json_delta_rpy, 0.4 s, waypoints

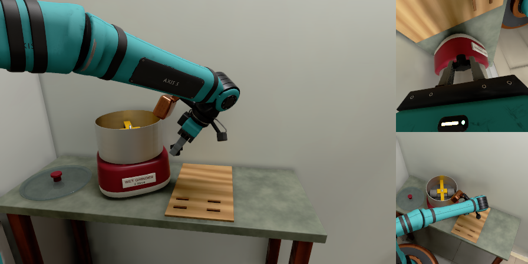R 558 -147 151, -1 57 -82, -100 -2 0, 35. Camera -68 -393 460, 90 26 -35, 28 -96 1

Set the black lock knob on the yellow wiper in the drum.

{"arm": {"position": {"x": 3.8, "y": 31.5, "z": 100.8}, "rotation": {"roll": 0.3, "pitch": -0.2, "yaw": 4.1}, "grip": 0.23}}
